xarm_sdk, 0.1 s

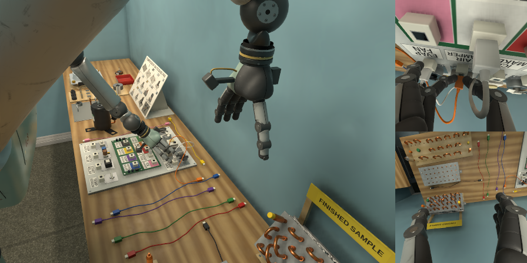R 540 -147 522, 0 0 -100, 0 100 0, 126, tips 0 -75 145, 23 74 147, 0 74 147, -23 74 147. L 554 470 48, 67 -5 -74, -3 99 -10, 8, tips 0 12 141, 23 -77 145, 0 -14 146, -23 -79 144. Base. Camera 262 -538 807, 34 78 -53, 92 -38 5
right.set_servo_cartesian([540.0, -146.8, 522.3, -179.9, -0.1, 179.9])
right.set_gripper_position(850)
right.move_thumb(0.0, -75.3, 145.1)
right.move_index(23.0, 73.6, 146.7)
right.move_middle(0.0, 73.6, 146.7)
right.move_ring(-23.0, 73.6, 146.7)
left.set_servo_cartesian([553.5, 469.7, 48.2, -172.3, 41.4, -173.2])
left.set_gripper_position(52)
left.move_thumb(0.0, 11.8, 140.7)
left.move_index(23.0, -77.4, 145.3)
left.move_middle(0.0, -13.7, 145.6)
left.move_ring(-23.0, -79.3, 144.3)
base.move(0.0, 0.0, 0.0)

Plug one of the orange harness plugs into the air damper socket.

right.set_servo_cartesian([540.2, -146.6, 521.9, -179.9, -0.1, 179.9])
left.set_servo_cartesian([554.6, 470.7, 48.2, -172.8, 41.6, -173.4])
left.set_gripper_position(0)
left.move_thumb(0.0, -24.4, 115.3)
left.move_index(23.0, -77.4, 145.4)
left.move_middle(0.0, 41.0, 93.7)
left.move_ring(-23.0, -77.3, 145.3)
